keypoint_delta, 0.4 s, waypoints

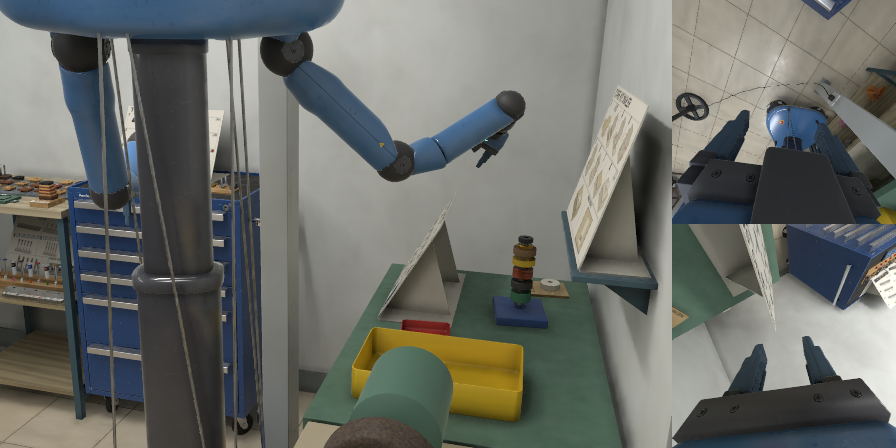R 370 342 1875, -25 68 69, -85 -49 18, 51. L -542 562 1967, 0 100 0, 100 0 5, 94. Base. Camera 1568, 0 28 96, 100 -2 0

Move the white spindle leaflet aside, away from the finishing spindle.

R499499499501500499501501500 L499500499501499500501499500 B540475536
